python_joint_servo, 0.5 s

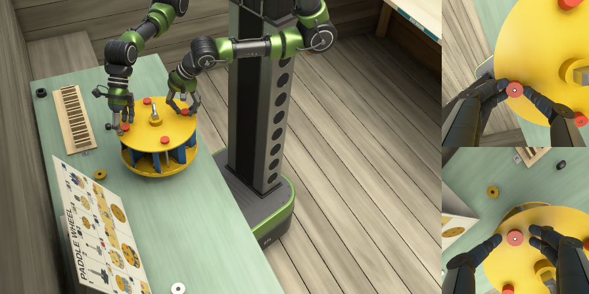R joints -29 4 94 7 -58 169, 494 22 191, 0 0 -100, -78 -62 0, 43, tips 0 -31 145, 12 30 146, -12 30 147. L joints -28 -30 123 10 -54 164, 303 86 189, 0 0 -100, 76 -65 0, 22, tips 0 21 147, 12 -18 147, -12 -18 147. Torso joints 816. Base. Camera 978 1082 1230, -45 -54 -71, -77 64 -1
right.servo_j([-0.508, 0.070, 1.635, 0.123, -1.013, 2.949])
right.gripper.move(0.043)
right.move_thumb(0.000, -0.031, 0.145)
right.move_index(0.012, 0.030, 0.146)
right.move_middle(-0.012, 0.030, 0.147)
left.servo_j([-0.482, -0.518, 2.140, 0.180, -0.944, 2.868])
left.gripper.move(0.022)
left.move_thumb(0.000, 0.021, 0.147)
left.move_index(0.012, -0.018, 0.147)
left.move_middle(-0.012, -0.018, 0.147)
torso.move(0.816)
base.move(0.000, 0.000, 0.000)

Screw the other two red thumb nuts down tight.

right.servo_j([-0.509, 0.068, 1.637, 0.122, -1.013, 2.951])
right.move_thumb(0.000, -0.030, 0.146)
right.move_index(0.012, 0.030, 0.147)
right.move_middle(-0.012, 0.029, 0.147)
left.servo_j([-0.473, -0.521, 2.140, 0.210, -0.947, 2.816])
left.gripper.move(0.004)
left.move_thumb(0.000, -0.002, 0.135)
left.move_index(0.012, -0.003, 0.140)
left.move_middle(-0.012, -0.002, 0.140)
